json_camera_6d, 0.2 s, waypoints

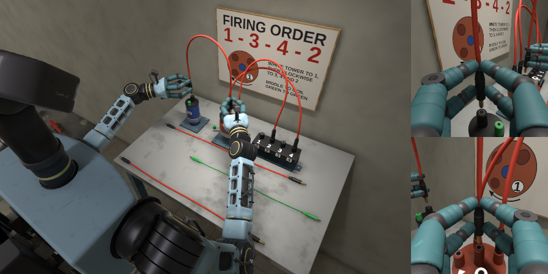R 94 -120 941, -10 -75 66, 99 -13 0, 1, tips 18 -9 132, 19 8 131, -19 11 131, -19 -13 131. L -70 -211 1025, 98 -17 -5, 10 75 -65, 0, tips 18 8 132, 19 -9 132, -19 -10 131, -19 13 131. Base. Camera 799, -7 -69 -72
{"right": {"position": [0.094, -0.120, 0.941], "rotation": [-0.082, -0.652, -0.754, 0.992, -0.127, 0.002], "gripper": 0.001, "thumb": [0.018, -0.009, 0.132], "index": [0.019, 0.008, 0.131], "middle": [-0.019, 0.011, 0.131], "ring": [-0.019, -0.013, 0.131]}, "left": {"position": [-0.070, -0.211, 1.025], "rotation": [-0.148, -0.633, -0.760, 0.102, 0.754, -0.649], "gripper": 0.000, "thumb": [0.018, 0.008, 0.132], "index": [0.019, -0.009, 0.132], "middle": [-0.019, -0.010, 0.131], "ring": [-0.019, 0.013, 0.131]}, "base": [0.000, 0.000, 0.000]}

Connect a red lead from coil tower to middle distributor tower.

{"right": {"position": [0.096, -0.113, 0.948], "rotation": [-0.083, -0.653, -0.753, 0.992, -0.127, 0.002], "gripper": 0.000, "thumb": [0.018, 0.011, 0.121], "index": [0.019, -0.019, 0.115], "middle": [-0.019, -0.016, 0.116], "ring": [-0.019, 0.015, 0.116]}, "left": {"position": [-0.067, -0.203, 1.034], "rotation": [-0.147, -0.634, -0.759, 0.102, 0.754, -0.649], "gripper": 0.000, "thumb": [0.018, -0.013, 0.121], "index": [0.019, 0.019, 0.116], "middle": [-0.019, 0.015, 0.117], "ring": [-0.019, -0.012, 0.118]}, "base": [0.000, 0.000, 0.000]}
